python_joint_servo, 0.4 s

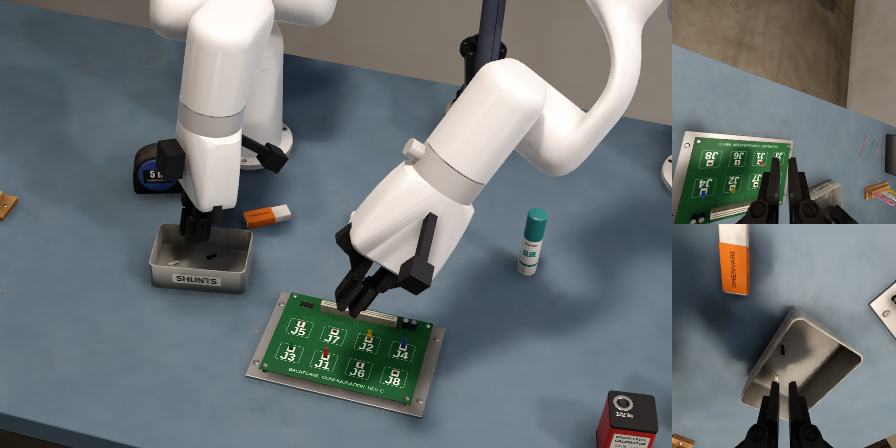R joints -8 -29 7 174 -8 29 -117, 321 -360 74, 9 -13 -99, 85 53 0, 9. L joints 32 24 17 115 13 8 37, 501 -152 156, 30 -50 -81, -1 -85 53, 8. Camera 1350 -144 996, -75 -3 -66, -8 100 4
right.servo_j([-0.146, -0.498, 0.120, 3.036, -0.148, 0.513, -2.037])
right.gripper.move(0.009)
left.servo_j([0.559, 0.416, 0.289, 1.999, 0.233, 0.137, 0.646])
left.gripper.move(0.008)

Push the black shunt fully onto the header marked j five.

right.servo_j([-0.139, -0.529, 0.092, 3.018, -0.147, 0.560, -2.083])
right.gripper.move(0.012)
left.gripper.move(0.009)
